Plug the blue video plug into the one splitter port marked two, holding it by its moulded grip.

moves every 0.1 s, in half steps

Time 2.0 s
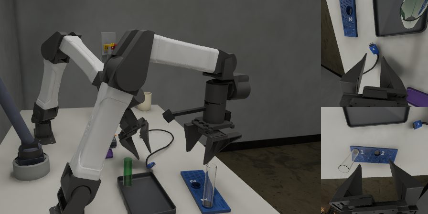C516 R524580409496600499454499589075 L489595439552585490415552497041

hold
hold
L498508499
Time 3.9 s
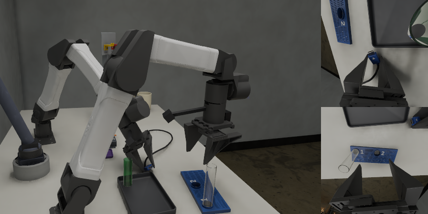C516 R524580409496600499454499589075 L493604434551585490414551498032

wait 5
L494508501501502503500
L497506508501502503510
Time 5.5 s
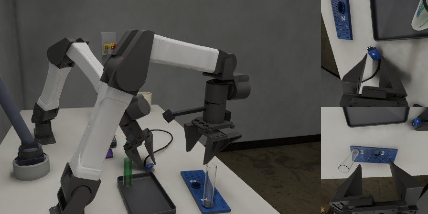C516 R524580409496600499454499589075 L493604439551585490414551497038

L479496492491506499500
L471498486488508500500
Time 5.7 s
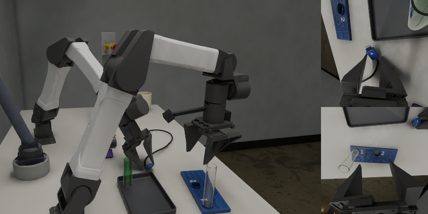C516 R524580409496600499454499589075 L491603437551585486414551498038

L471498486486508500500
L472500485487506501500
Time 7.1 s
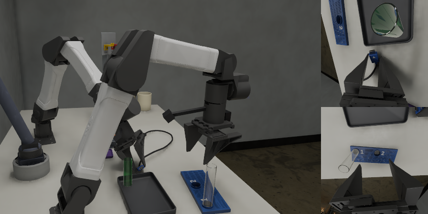C516 R524580409496600499454499589075 L485603432552584483415553501031

hold
hold
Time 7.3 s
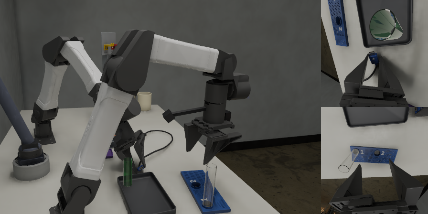C516 R524580409496600499454499589075 L486603432552584484415553501031

hold
L497510498
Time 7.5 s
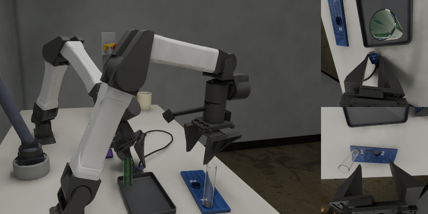C516 R524580409496600499454499589075 L486603432552584484415553501031

L497514498
L497512498499498502500
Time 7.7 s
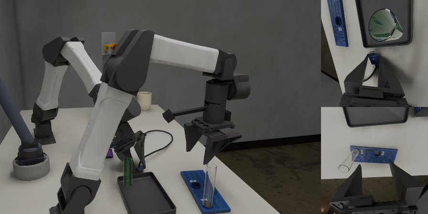C516 R524580409496600499454499589075 L486603431552584484415553501031

hold
L494510501
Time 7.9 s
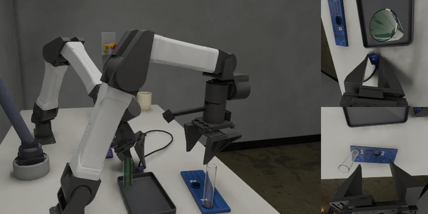C516 R524580409496600499454499589075 L486603431552584483415553500031

hold
L494510499503500502469
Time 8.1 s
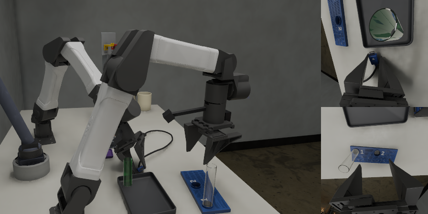C516 R524580409496600499454499589075 L486603431552584484415553500030

hold
hold
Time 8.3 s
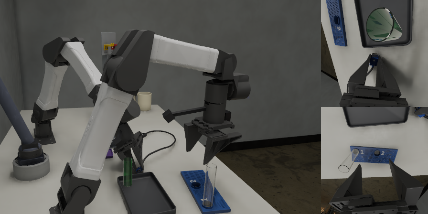C516 R524580409496600499454499589075 L485604431552584484415552500021

hold
hold
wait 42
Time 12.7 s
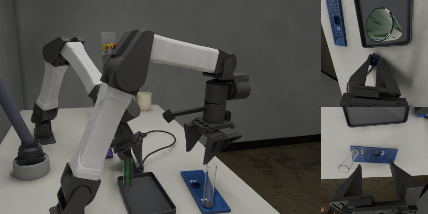C516 R524580409496600499454499589075 L485604431552584484415552500020

hold
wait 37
L497502508500500500510
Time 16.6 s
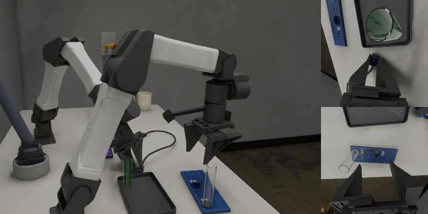C516 R524580409496600499454499589075 L486604432552584484415552500020

L498500515499500502509
L495498516
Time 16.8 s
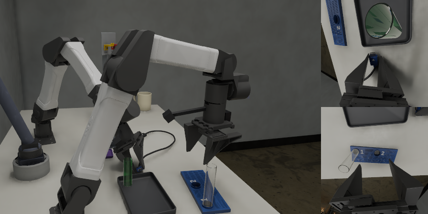C516 R524580409496600499454499589075 L485604433551584484415552500029

L498498515500500500500
L497498512
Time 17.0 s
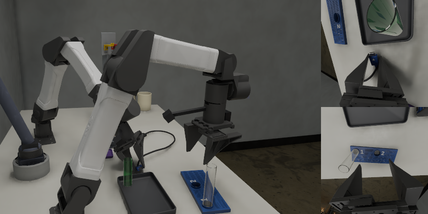C516 R524580409496600499454499589075 L485604434552584484415552500029

hold
hold
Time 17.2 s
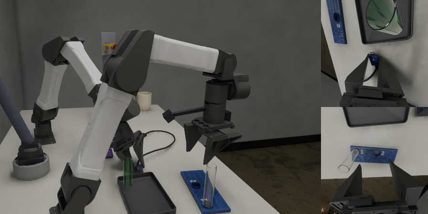C516 R524580409496600499454499589075 L485604434552584484415552500029

hold
L500496512499500502508
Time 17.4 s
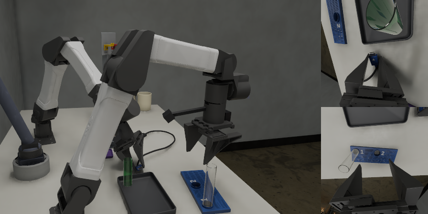C516 R524580409496600499454499589075 L485604434552584484415552500031

L499494521
L494498525
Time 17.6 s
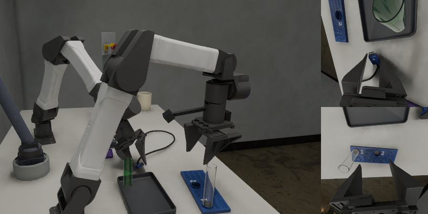C516 R524580409496600499454499589075 L486603437552584483415552499037

L487502520502502501500
L486500508500502500500
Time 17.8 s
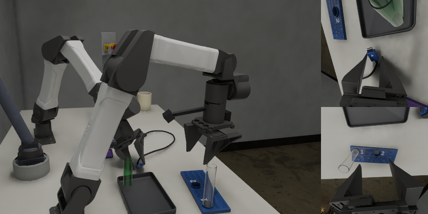C516 R524580409496600499454499589075 L484603438551584484414552500037

L487496499498502499500
L482496491496502500500
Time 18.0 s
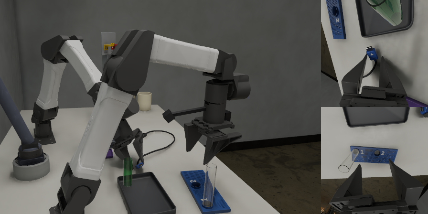C516 R524580409496600499454499589075 L483603438551584483415552500037

L472496480496502500494
L471498479496504500500
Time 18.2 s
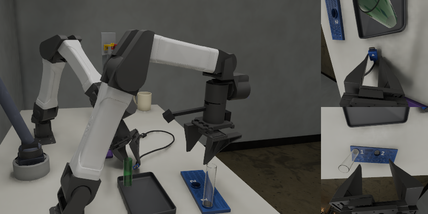C516 R524580409496600499454499589075 L480603436551584482415552500031

L476498482
L486498492
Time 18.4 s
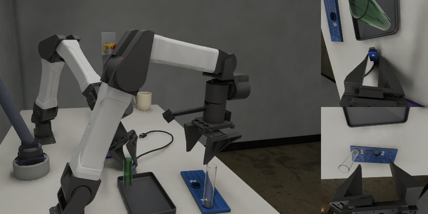C516 R524580409496600499454499589075 L479603435551584481415552500031

hold
hold
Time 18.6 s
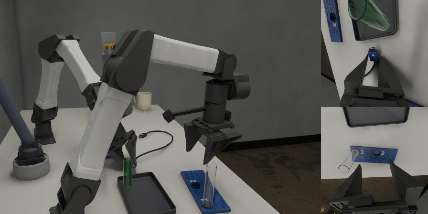C516 R524580409496600499454499589075 L478604435551584481415552500031

L501500491498500499497
L505502489
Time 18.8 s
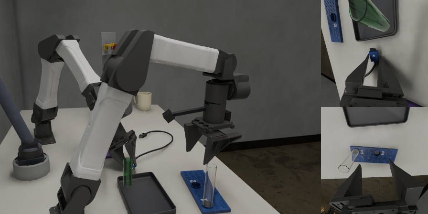C516 R524580409496600499454499589075 L479603434551584480415552500028

L505502492500500500500
hold
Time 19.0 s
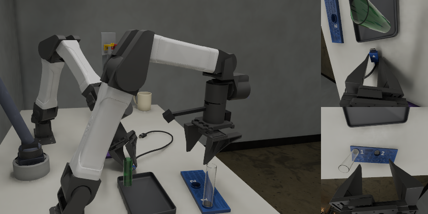C516 R524580409496600499454499589075 L479604434551584481415552500029

hold
hold
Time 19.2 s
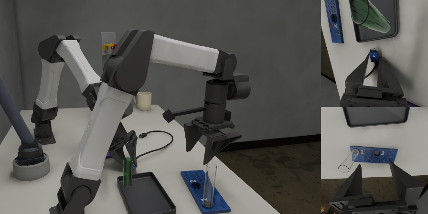C516 R524580409496600499454499589075 L479603434551584481415552500028

L500502496500500500490
L500502496500500500490
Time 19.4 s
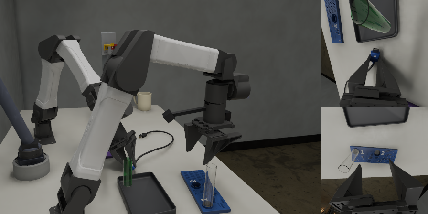C516 R524580409496600499454499589075 L479603433551584481415552500021

L499502497500500500479
hold
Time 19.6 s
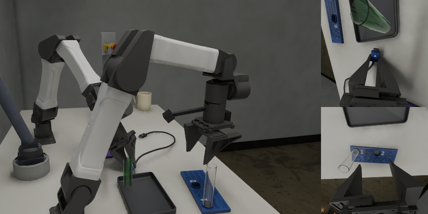C516 R524580409496600499454499589075 L479603433551584481415552500020

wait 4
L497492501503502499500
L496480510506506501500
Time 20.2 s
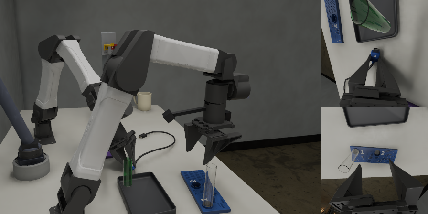C516 R524580409496600499454499589075 L479603434551584481415552501020

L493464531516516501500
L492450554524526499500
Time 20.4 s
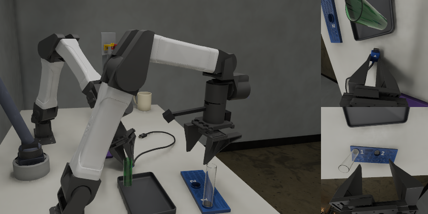C516 R524580409496600499454499589075 L478602437549586483414550508020

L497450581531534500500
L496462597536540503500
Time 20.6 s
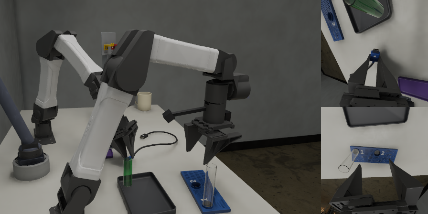C516 R524580409496600499454499589075 L477598444546588487415548522022

L494474605538544507500
L489482604536546511500
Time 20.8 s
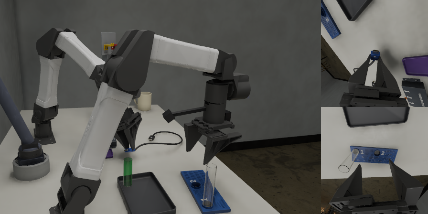C516 R524580409496600499454499589075 L476596455542590493418541541020

L489486604534548514500
L491490605531548515500
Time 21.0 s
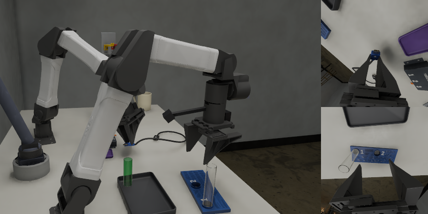C516 R524580409496600499454499589075 L474595465536593497425530558020

L493496606527548517500
L491506605523550519500
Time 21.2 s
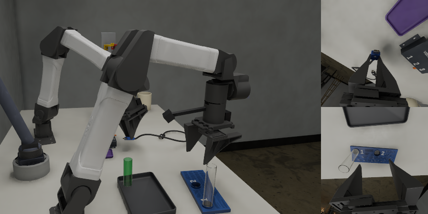C516 R524580409496600499454499589075 L473595476530595501434520572020

L486512602521550520500
L482514597516548520500
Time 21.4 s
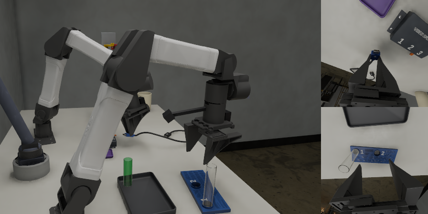C516 R524580409496600499454499589075 L471596486524597504447510584020

L482516578512540519500
L483518560508532514500
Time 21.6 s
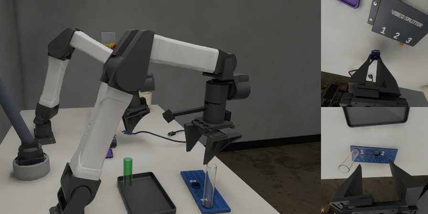C516 R524580409496600499454499589075 L469598495518598506459502591020

L484516533504520509500
L486512515501512506500
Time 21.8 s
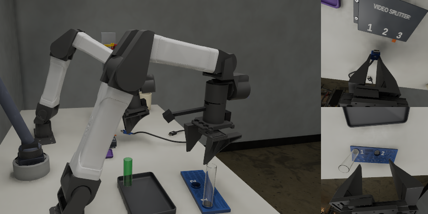C516 R524580409496600499454499589075 L467599498515599506466499594020

L491510504
hold
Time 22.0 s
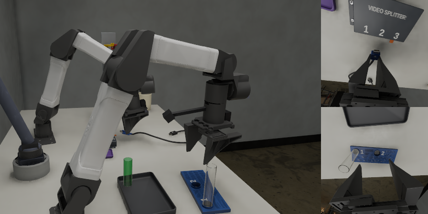C516 R524580409496600499454499589075 L467600499514599506468499595020

hold
hold
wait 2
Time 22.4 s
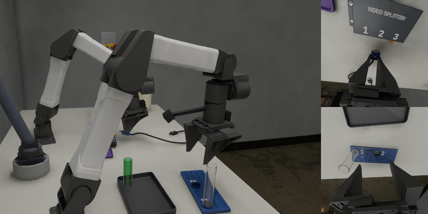C516 R524580409496600499454499589075 L466600499514599506468498595020

L498506499503502492500
L498508499505504484500
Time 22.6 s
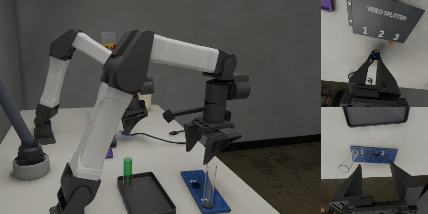C516 R524580409496600499454499589075 L466601499517598507468498595020

L497510501510504476500
L502508501512506470500
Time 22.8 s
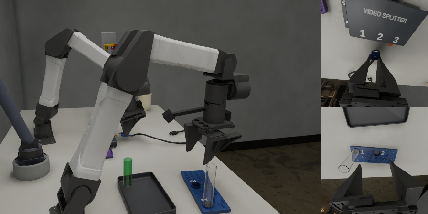C516 R524580409496600499454499589075 L466602499525596511470497595020

L503506499513506468500
L503504499512504470500
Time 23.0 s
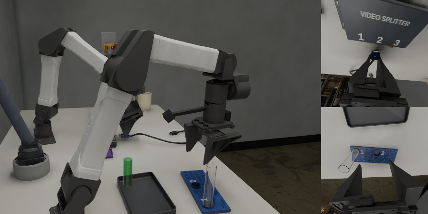C516 R524580409496600499454499589075 L466603499535593514471496596020

L501504498509504475500
L500502500505502484500
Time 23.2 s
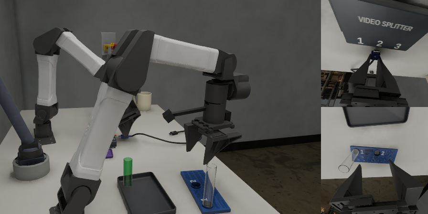C516 R524580409496600499454499589075 L466604499542589516471496596020

L502500501504502490500
hold
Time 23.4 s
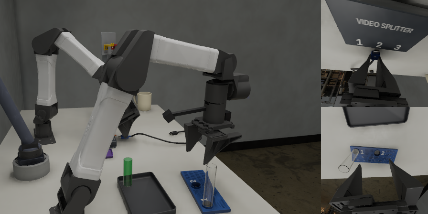C516 R524580409496600499454499589075 L466604499543588517471496596020

hold
hold
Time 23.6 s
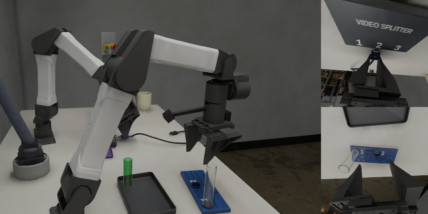C516 R524580409496600499454499589075 L466604499543588517471496596020

hold
L497498498
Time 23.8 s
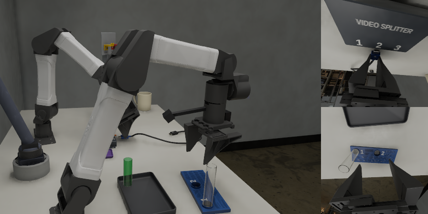C516 R524580409496600499454499589075 L466604499543588517471496596020

L493500496
L488502493498500499500
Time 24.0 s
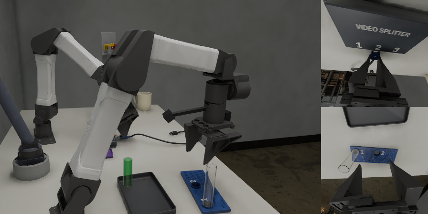C516 R524580409496600499454499589075 L465605499543589517472496596020

L489502491497500498500
L491500492
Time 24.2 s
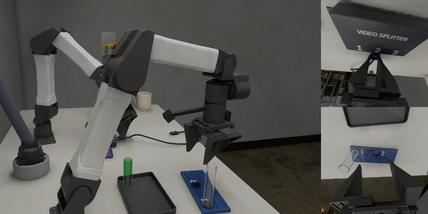C516 R524580409496600499454499589075 L463605498543589516471496596020

L495498492
hold
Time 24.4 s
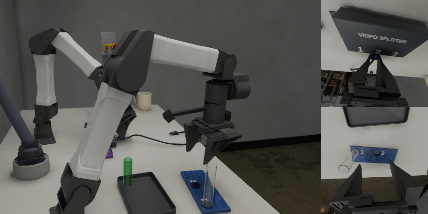C516 R524580409496600499454499589075 L463605497543589516472497596020

hold
hold
